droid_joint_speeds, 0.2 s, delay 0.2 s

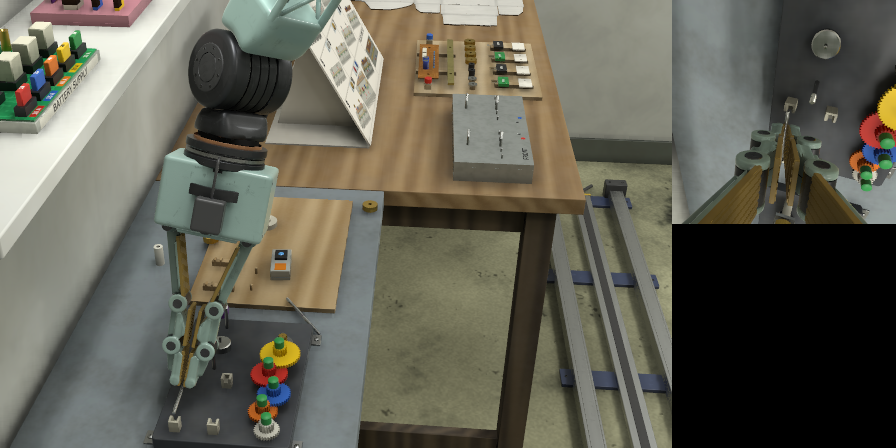R joints 3 37 111 47 32 44, 798 87 65, 17 37 -91, -98 0 -18, 3. Torso joints 28. Base. Camera 542 870 759, 9 -84 -53, -99 -10 0

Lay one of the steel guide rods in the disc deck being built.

[0.00, 0.03, 0.00, 0.03, -0.02, -0.04, 1.00, 0.000, 0.000, 0.000, 0.00]
